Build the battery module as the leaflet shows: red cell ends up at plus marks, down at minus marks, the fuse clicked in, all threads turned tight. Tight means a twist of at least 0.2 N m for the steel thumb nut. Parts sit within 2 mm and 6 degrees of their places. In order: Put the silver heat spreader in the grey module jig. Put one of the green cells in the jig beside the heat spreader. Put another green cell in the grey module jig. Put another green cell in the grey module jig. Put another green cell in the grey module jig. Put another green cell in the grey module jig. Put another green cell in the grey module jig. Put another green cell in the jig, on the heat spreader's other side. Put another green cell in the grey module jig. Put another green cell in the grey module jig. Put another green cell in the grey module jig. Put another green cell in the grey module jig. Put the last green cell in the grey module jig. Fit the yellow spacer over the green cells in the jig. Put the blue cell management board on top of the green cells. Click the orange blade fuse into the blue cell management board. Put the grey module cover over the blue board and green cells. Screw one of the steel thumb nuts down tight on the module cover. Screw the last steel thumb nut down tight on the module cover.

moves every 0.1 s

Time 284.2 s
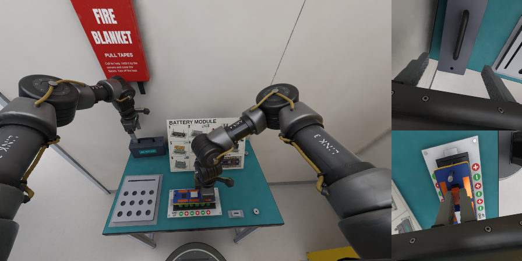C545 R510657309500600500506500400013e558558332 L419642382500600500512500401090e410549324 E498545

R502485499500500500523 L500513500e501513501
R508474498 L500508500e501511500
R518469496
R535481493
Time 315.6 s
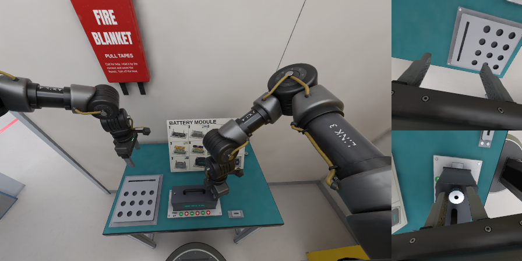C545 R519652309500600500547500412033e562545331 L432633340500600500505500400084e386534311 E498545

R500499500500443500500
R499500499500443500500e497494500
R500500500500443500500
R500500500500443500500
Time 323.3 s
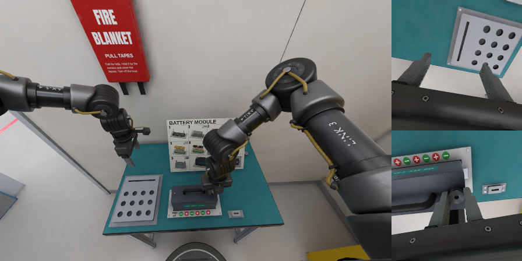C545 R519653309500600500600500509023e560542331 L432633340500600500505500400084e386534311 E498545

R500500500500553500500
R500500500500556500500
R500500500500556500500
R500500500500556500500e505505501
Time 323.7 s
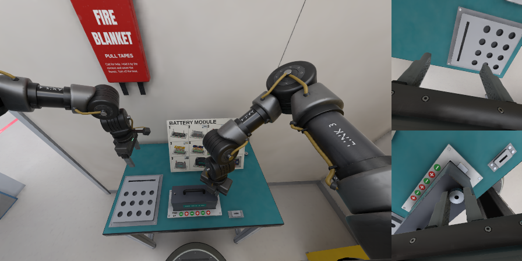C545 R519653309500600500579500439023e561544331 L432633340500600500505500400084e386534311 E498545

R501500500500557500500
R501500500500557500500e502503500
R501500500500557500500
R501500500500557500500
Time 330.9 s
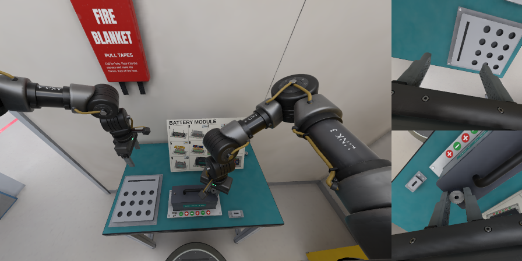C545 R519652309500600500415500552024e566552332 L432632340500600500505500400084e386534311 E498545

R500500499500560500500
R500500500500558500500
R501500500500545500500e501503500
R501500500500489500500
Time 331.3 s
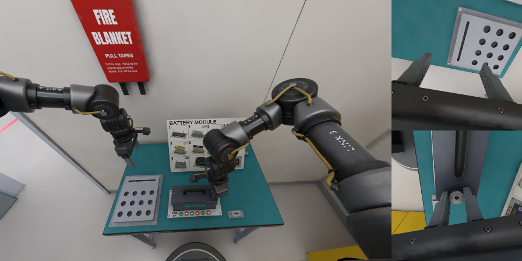C545 R519653309500600500472500596024e567554332 L432633340500600500505500400084e386535311 E498545

R500500499
hold
hold
hold
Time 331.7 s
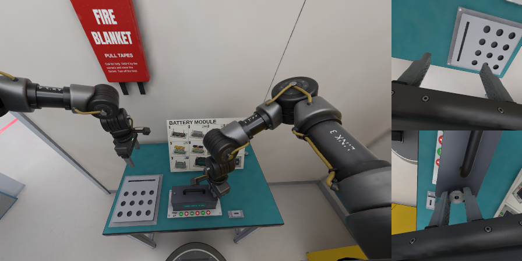C545 R519653309500600500451500587023e567553332 L432633340500600500505500400084e386535311 E498545

R500500499500514500500
R500500499500529500500
R500500499500538500500
R500500500500537500500
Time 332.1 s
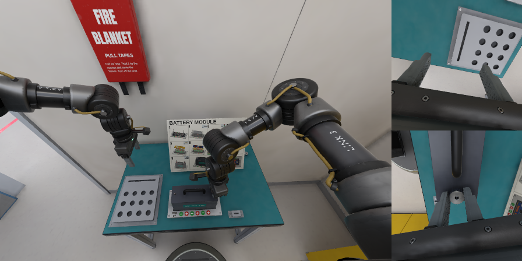C545 R519653309500600500479500598024e568555332 L432633340500600500505500400084e386535311 E498545

R500500499500524500500
R501500499500510500500
hold
hold
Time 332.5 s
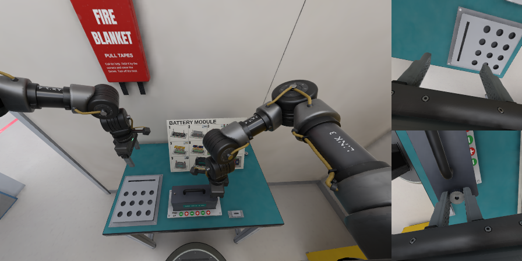C545 R519653309500600500500500600023e568555332 L432633340500600500505500400084e386535311 E498545

R501500499500504500500
R501500499500508500500
R500500499500511500500
R500500499499511500500
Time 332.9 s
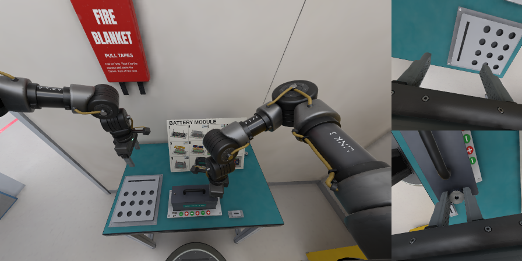C545 R519653309500600501509499600023e568556332 L432633340500600500505500400084e386535311 E498545

hold
R500500499500503500500
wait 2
R500500499500501500510
hold
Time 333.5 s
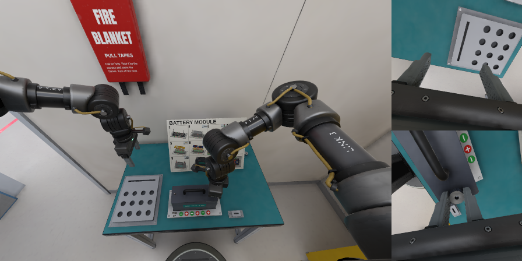C545 R519653309500600500515500599023e568556332 L432633340500600500505500400084e386535311 E498545

hold
hold
hold
hold
R500498500
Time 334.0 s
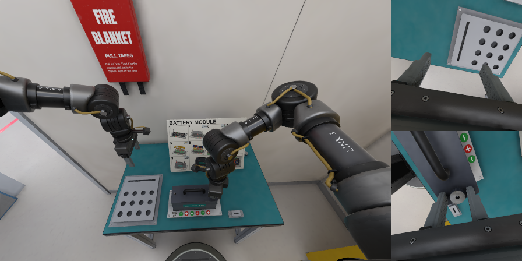C545 R519653309500600500516500599033e568556332 L432632340500600500505500400084e386535311 E498545

R500492500e500491501
R502486502500498500500e503484500
R510484509501489499500e512481500
R522488517502479498503e520483498
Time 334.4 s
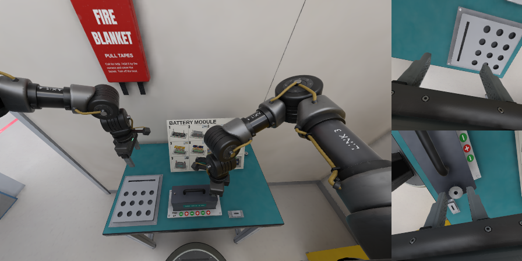C545 R520648311500600501510499599033e570551332 L432633340500600500505500400084e386535311 E498545

R534495528503468497500
R542503535503461496500
R545506539504457496500
R545507539504455496500
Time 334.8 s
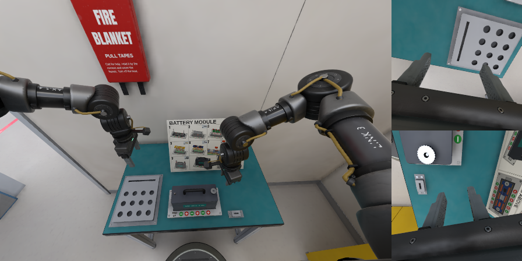C545 R535648323503600506461496592036e584548330 L432633340500600500505500400084e386535311 E498545

R545506538505455496500e544497488
R545506538505455496500e543496486
R544506537505455497500e545499483
R544507538505455498500e546500480
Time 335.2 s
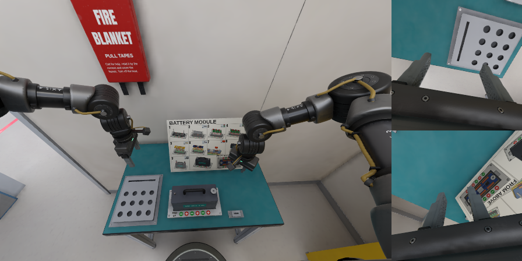C545 R553651339502599514415494553036e601547325 L432633340500600500505500400084e386535311 E498545

R543507538506455500500e548501476
R542506538506455502500e546504474
R541506537506455503500e545516472
R542506537506454504500e540522473 Le500499500
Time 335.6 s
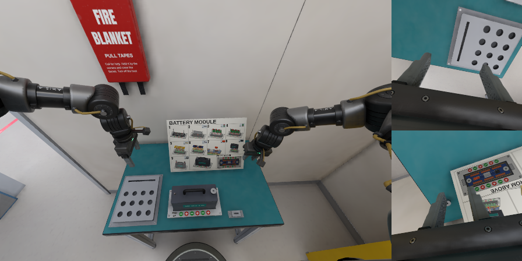C545 R570653354490598519401491494036e619549315 L432632340500600500505500400084e386535311 E498545

R541507536506454504500
R540507536506455503500
R531513534505459502500
R520519531505466502500e485519512
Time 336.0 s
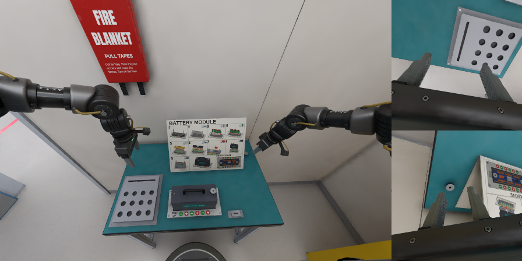C545 R585657368475596515422489438036e624555311 L432633340500600500505500400084e386535311 E498545

R504528527503479502500e477529515
R493535522
R488531516
R490521510
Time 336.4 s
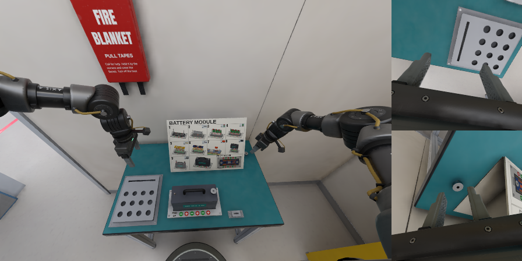C545 R585669377471595511435489424036e614566317 L432633340500600500505500400084e386535311 E498545

R494510505
hold
hold
R500500499
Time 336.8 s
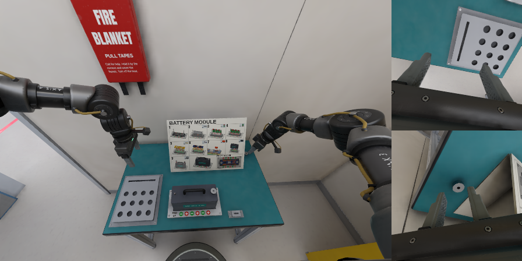C545 R583672379471595512435490425036e612569319 L432633340500600500505500400084e386535311 E498545

hold
R498503500
R496508501
R493514502
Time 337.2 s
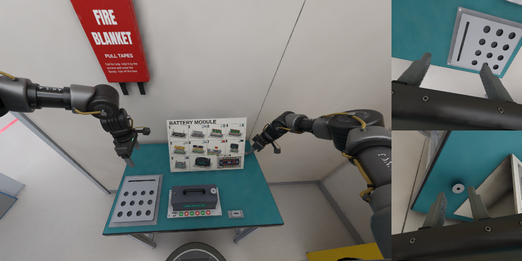C545 R582673379471595512435490425036e611570319 L432633340500600500505500400084e386535311 E498545

R492518503
R492518502
R494516502
R496510501
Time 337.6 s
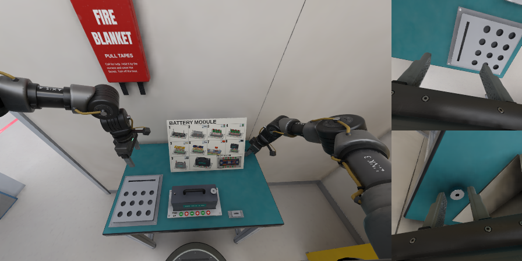C545 R580680380471595512435490425036e606575320 L432633340500600500505500400084e386535311 E498545

hold
R500501500
R500500500501500500478
hold
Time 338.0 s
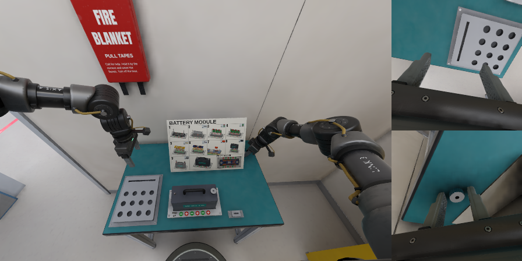C545 R579681380471595512435490425036e606576320 L432633340500600500505500400084e386535311 E498545

hold
hold
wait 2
R500499499
R503494497
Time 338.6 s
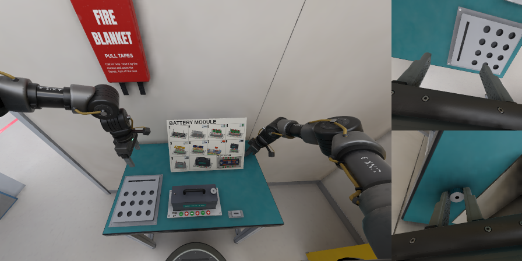C545 R579681380471595513435490425024e606576320 L432633340500600500505500400084e386535311 E498545

R507486494
R517476486
R525469476
R524464467499500500500
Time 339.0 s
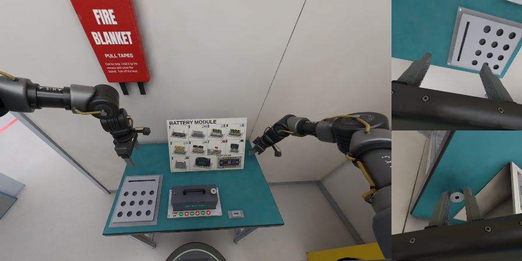C545 R585673374472595513435491425024e617569315 L432633340500600500505500400084e386535311 E498545

R513463463499498500500
R490469466499493500500
R469477470500488500500
R453482474500485500500
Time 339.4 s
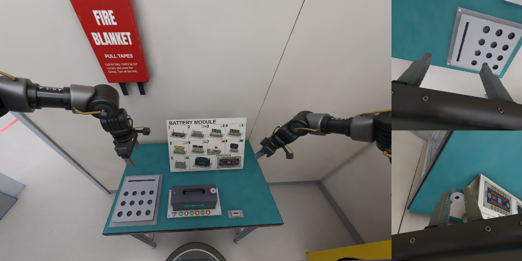C545 R583661362471595511441491420024e627559309 L432633340500600500505500400084e386535312 E498545

R449483475500486500500e491486509
R447483474500487500500e487487512
R448483473500487500500e483488513
R448482473500487500500e481488515
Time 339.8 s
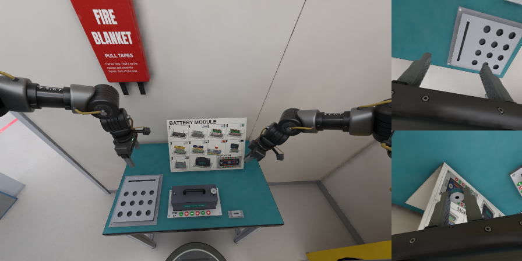C545 R563654351470595506457492410024e623554312 L432633340500600500505500400084e386535311 E498545

R448483473500487500500
R448484474500487500500
R447483474500487500500
R448483474500487500500
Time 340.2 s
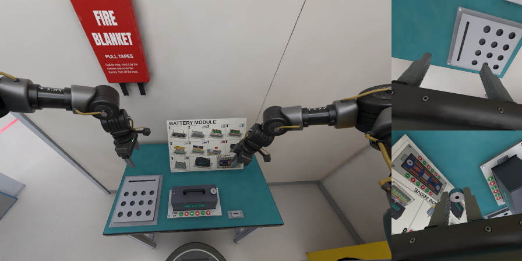C545 R542648340469595501474492404024e613550319 L432633340500600500505500400084e386535311 E498545

R448483473500487500500e461488519
R449483474500487500500e458487518
R448483474500487500500e457488516
R448483473500487500500e454489514
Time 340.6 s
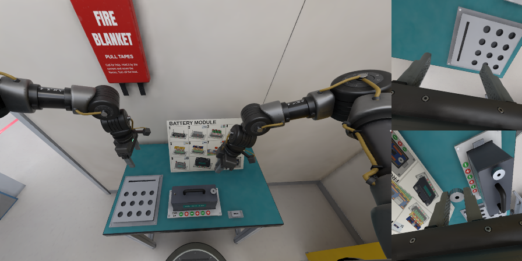C545 R522641330470595496491493401024e596545326 L432633340500600500505500400084e386535311 E498545

R449482473500487500500e452488512
R448482473500487500500e448486510
R448484474500487501500
R448484474500487501500
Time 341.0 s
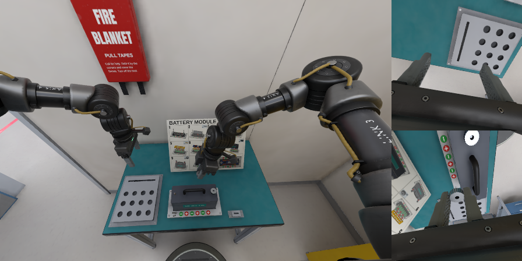C545 R501634319471595491509493401024e576540330 L432632340500600500505500400084e386534311 E498545

R450486475500487500500
R456498477501488500500
R465513481500491500500
R479531488500495501500
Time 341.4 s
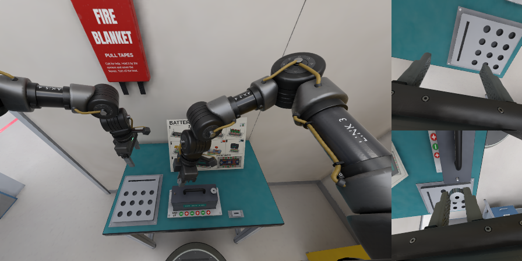C545 R484633310473595487525493403023e557540331 L432632340500600500505500400084e386534311 E498545

R491541495
R499538500
R501527501e495519500
R500514500
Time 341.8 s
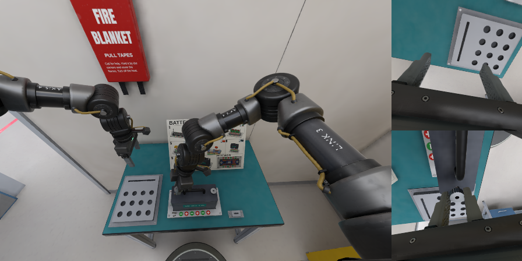C545 R481647309473595486527493404023e553551331 L432632340500600500505500400084e386534311 E498545

hold
hold
hold
hold
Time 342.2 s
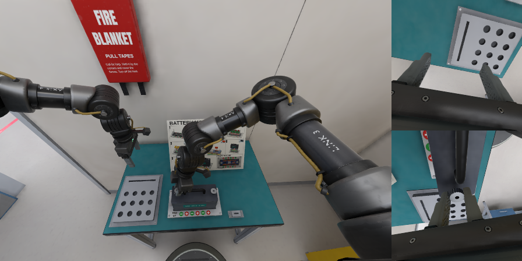C545 R481649309473595486527494404023e553552331 L432633340500600500505500400084e386535311 E498545

hold
hold
R498500499
R496500498
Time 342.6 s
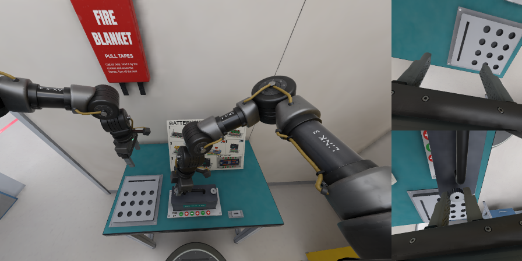C545 R481649309473595486527494404023e552552331 L432633340500600500505500400084e386535311 E498545

R495501498
R495501498
R495501498
R495501498
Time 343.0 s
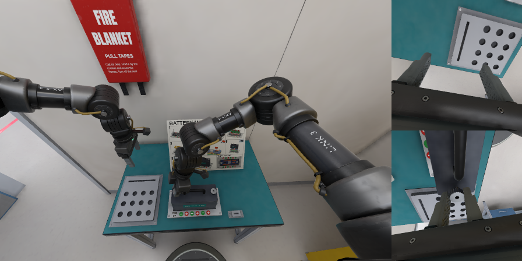C545 R479649308473595486527494404023e550553331 L432633340500600500505500400084e386535311 E498545

R497503499
R499505499
R500505500
R500505500
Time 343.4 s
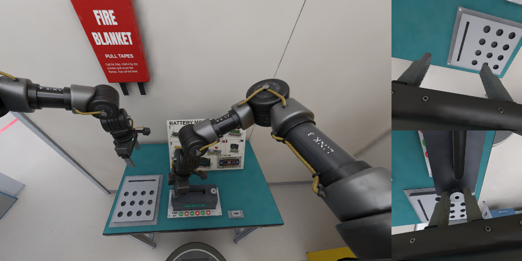C545 R478651308473595486527494404023e549554331 L432633340500600500505500400084e386535311 E498545

hold
hold
R500500500
hold
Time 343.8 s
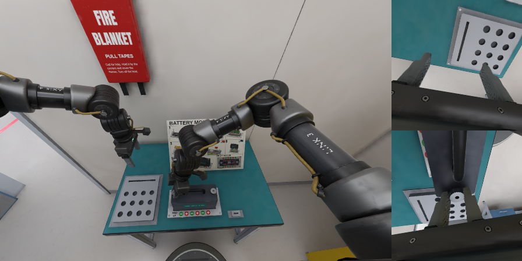C545 R478651308473595486527494404024e549555331 L432633340500600500505500400084e386535312 E498545

hold
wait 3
R500500501500500500510
R500500501500500500509
hold
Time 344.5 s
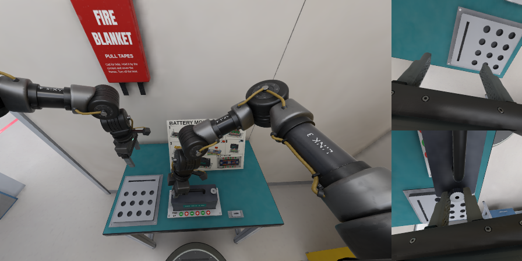C545 R478651308473595486527494404026e549555331 L432633340500600500505500400084e386535311 E498545

hold
hold
hold
R500500499501500498500
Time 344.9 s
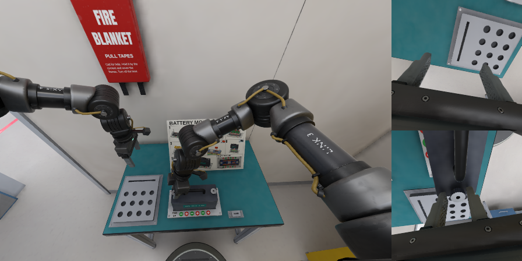C545 R478651308473595486527494404033e549555331 L432633340500600500505500400084e386535311 E498545

R500500499502500496500
R500500500503500494500
R500501500504500492500
R500501500505500491500
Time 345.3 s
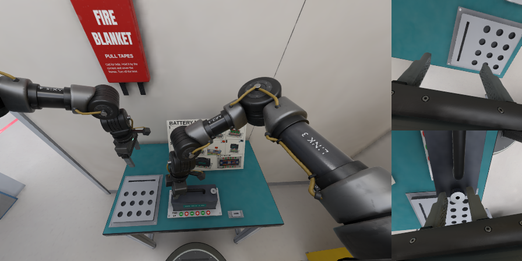C545 R478652308481598490526496404033e543553329 L432633340500600500505500400084e386535311 E498545

R500500500505499491500
R500500500505499491500
R500501500505500490500
R501501500504500491500
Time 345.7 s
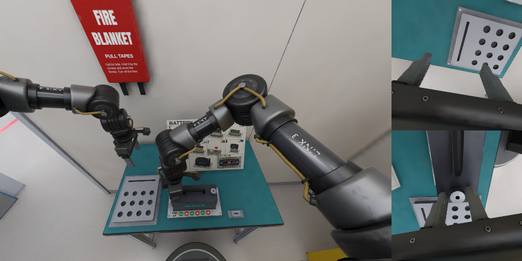C545 R478652308494600497526499404033e532550326 L432633340500600500505500400084e386535311 E498545

R501500500504500492500
R501500500503500495500
R500500500
hold
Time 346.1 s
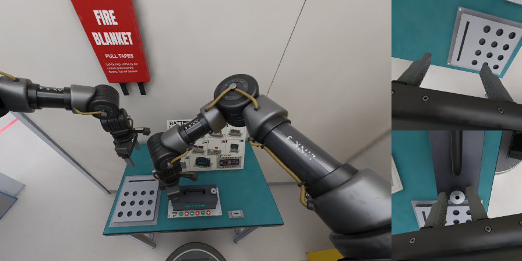C545 R478652308500600500526500404033e526548323 L432633340500600500505500400084e386535311 E498545

hold
hold
R500500500500478500500e502505501
R500500499500455499500e501503501
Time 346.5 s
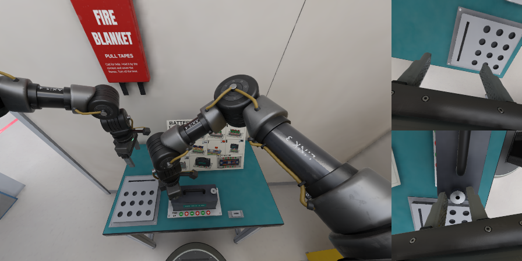C545 R478652308500600500544500410033e526549324 L432633340500600500505500400084e386535311 E498545

R500500500500443499500e502504502
R500500500500443500500
R500500500499442500500e502503501
R500500499499442500500
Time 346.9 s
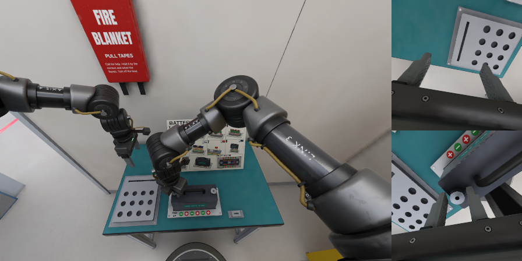C545 R478651308501600500595499468033e526549324 L432632340500600500505500400084e386534311 E498545

R500500499499442500500
R500499500500446500482
R501500500500465500500
R501500500500490500500
